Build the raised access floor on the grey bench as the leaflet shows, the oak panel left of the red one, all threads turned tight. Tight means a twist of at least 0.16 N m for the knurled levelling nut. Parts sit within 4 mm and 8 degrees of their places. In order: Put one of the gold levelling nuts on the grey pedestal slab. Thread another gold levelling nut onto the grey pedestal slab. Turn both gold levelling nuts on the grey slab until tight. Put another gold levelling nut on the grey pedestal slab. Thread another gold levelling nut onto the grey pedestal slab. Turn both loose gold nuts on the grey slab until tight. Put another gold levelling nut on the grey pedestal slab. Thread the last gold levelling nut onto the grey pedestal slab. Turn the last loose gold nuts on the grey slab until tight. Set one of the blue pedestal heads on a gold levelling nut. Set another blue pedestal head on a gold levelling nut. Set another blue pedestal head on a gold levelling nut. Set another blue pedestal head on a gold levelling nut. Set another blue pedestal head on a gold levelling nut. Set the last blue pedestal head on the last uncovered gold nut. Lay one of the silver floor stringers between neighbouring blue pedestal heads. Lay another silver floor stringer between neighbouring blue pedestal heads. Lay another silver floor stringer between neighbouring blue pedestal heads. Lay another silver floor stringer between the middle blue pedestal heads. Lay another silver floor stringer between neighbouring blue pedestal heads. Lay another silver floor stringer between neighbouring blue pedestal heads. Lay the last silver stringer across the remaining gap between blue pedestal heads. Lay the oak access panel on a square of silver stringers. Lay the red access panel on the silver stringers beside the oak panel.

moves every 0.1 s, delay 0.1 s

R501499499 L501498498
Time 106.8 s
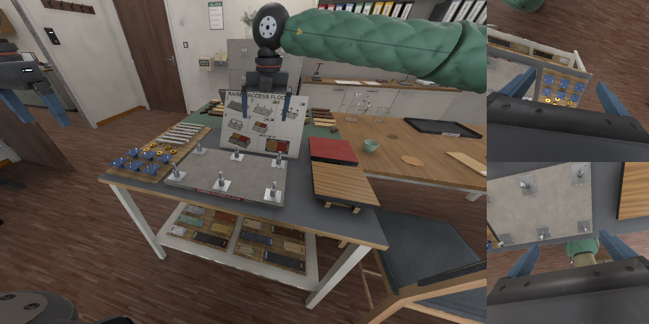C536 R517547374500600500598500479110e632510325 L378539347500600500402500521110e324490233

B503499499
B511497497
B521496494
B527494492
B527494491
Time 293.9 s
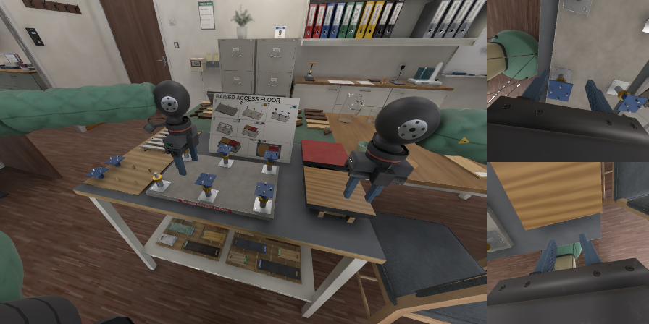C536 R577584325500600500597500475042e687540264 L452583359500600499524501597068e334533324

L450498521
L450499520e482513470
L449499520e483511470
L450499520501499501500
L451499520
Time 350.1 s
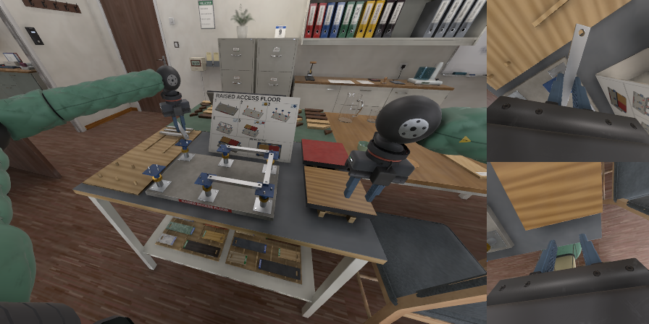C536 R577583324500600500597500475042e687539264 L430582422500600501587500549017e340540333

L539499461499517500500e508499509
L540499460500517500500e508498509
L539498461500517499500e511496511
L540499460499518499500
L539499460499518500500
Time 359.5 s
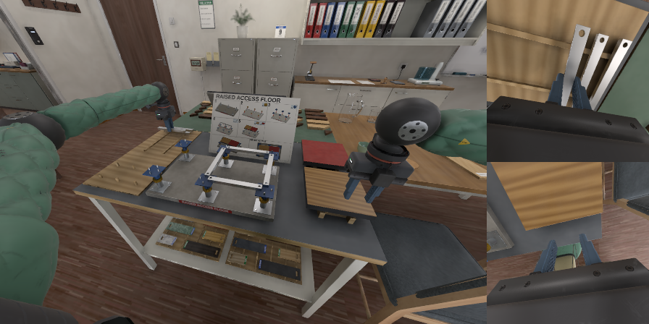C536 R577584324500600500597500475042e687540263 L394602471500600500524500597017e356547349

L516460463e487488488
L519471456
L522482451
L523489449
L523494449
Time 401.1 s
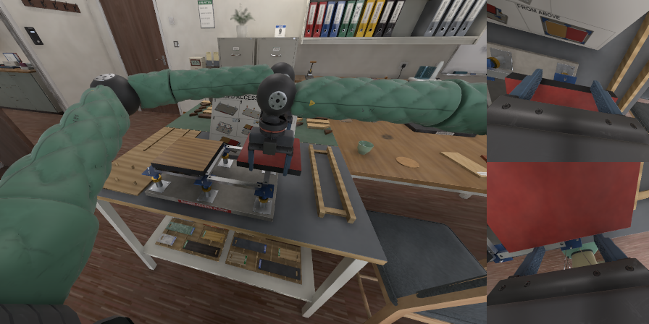C536 R516578345500600498597500476090e639527324 L528578398501600503597499476089e404529371

R456497501e459497524 L453499485e461507487
R464497502 L462499486e468507488
R477498504 L475499487
R489498506 L487499489
R498497507 L496498490
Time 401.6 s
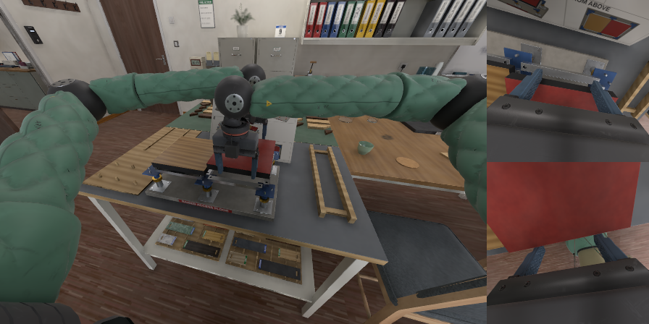C536 R495578342500600498597499476090e620524336 L507578395502600502597499476089e385531364

hold
hold
hold
L499498491
R502498508 L500500492
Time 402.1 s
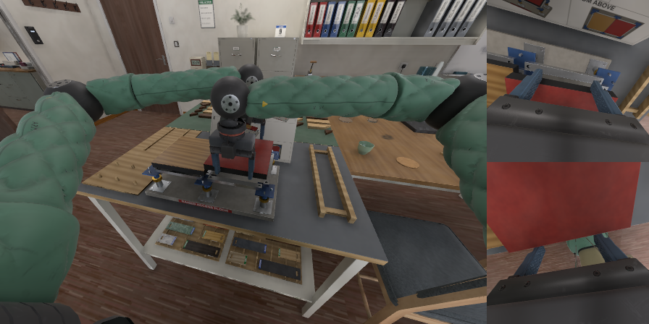C536 R493579342500600498597500476090e618524336 L506578395501600502597499476089e383532363

R502503508 L500505492
R502508508 L501509491
R503510507 L500512491
R503509507 L500512490
R502507507 L500509490
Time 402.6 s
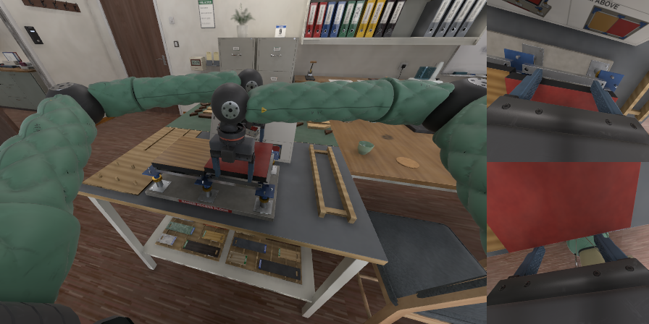C536 R493583342500600498597500476090e618527337 L506582395501600502597499476089e383534364

R502504507 L501504491
R502501507 L501502491
R503500507 L501502491
hold
hold
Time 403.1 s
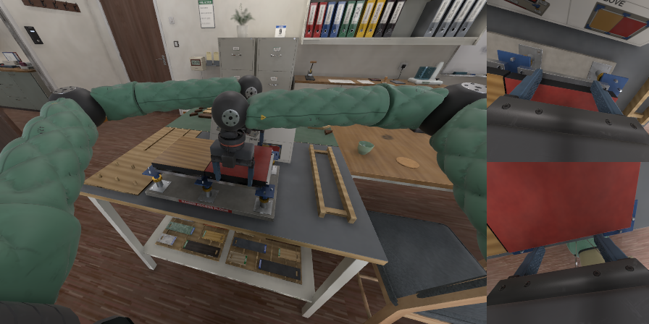C536 R493586342500600498597499476090e618529338 L506586395502600502597499476090e383536364

L500500491
hold
R502498506 L500500492
R500498499 L502500499
R498496492 L504497506e511498505
R498485490 L504485508
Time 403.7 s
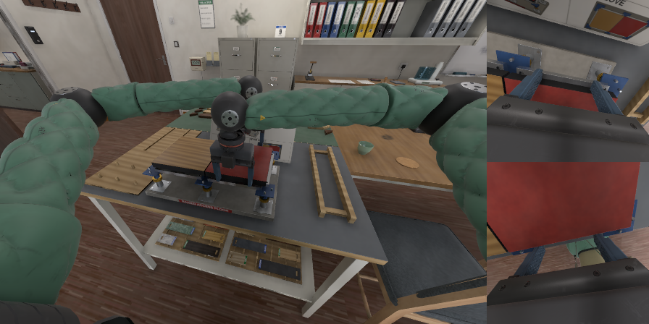C536 R493586342501600499597499476090e618529338 L506586396501600501597499476090e384536364

R500472494 L501469503
R503459496e503481494 L496457498
R507453493e509476490 L489451494
R516455487 L478454490
R525463481 L468462486
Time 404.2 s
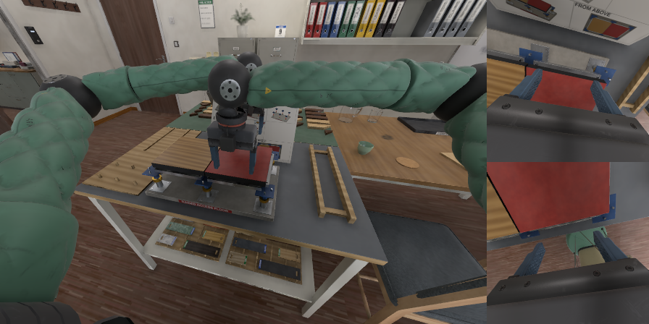C536 R495569338500600500597500476090e619519335 L503568396500600500597500476090e384528363

R532469477 L461470484e469493481
R535474474 L457477483
R533481476 L461482483
R528486480 L467487486
R518492487 L479491491
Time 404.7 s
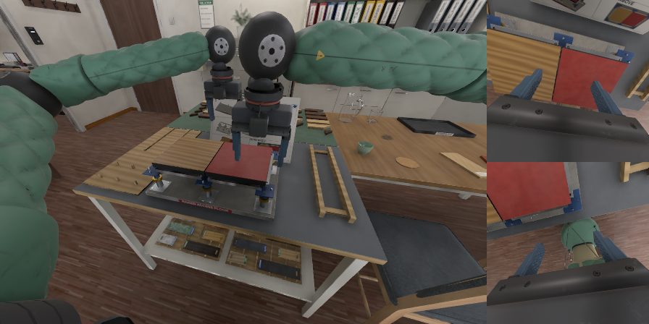C536 R511555327500600500597500476090e634513324 L483555389501600501597500476090e366525353

R511495493 L489495495
R505498496e504500497
Re501500499
L501498498
hold
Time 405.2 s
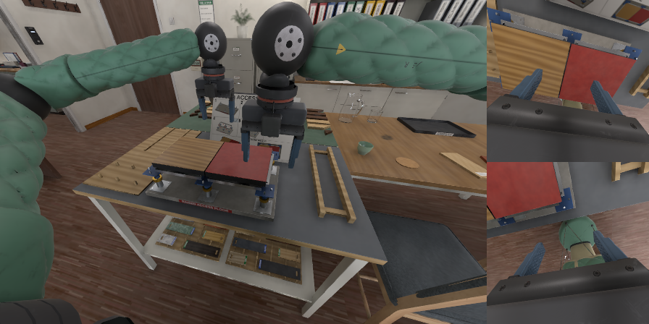C536 R514554325500600500597500476090e639512320 L478554387500600500597500476090e361526349

hold
hold
L502498498
R502499498 L503498498
hold
hold
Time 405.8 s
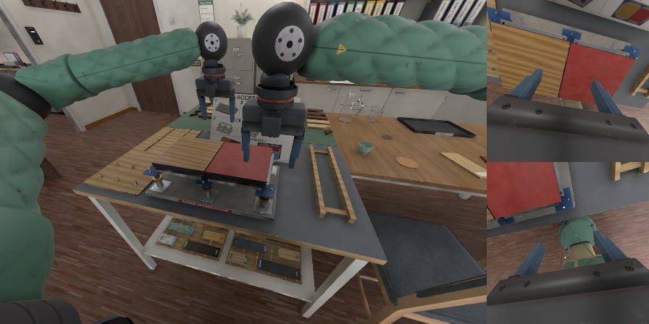C536 R515554325500600500597500476090e639512320 L479554387500600500597500476090e362525349

hold
hold
hold
hold
hold
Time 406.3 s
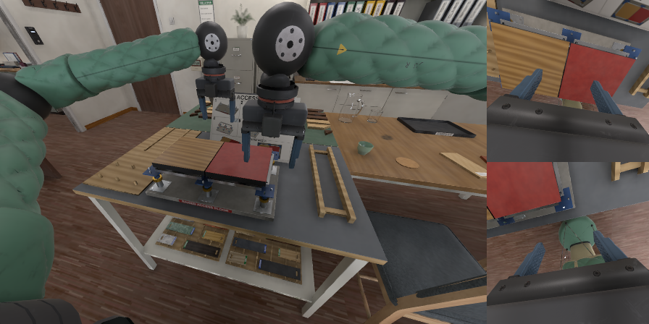C536 R515554325500600500597500476090e639512320 L479554387500600500597500476090e362525349

hold
hold
hold
hold
hold
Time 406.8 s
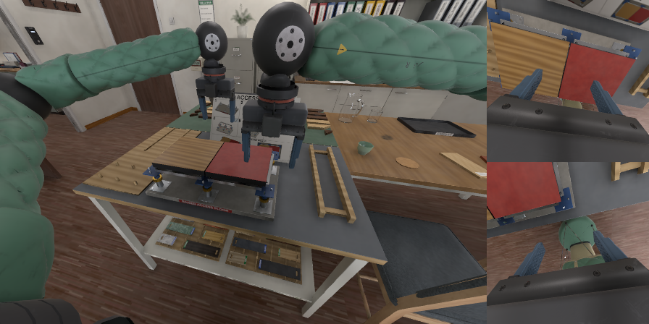C536 R515554325500600500597500476090e639512320 L479554387500600500597500476090e362525349

done
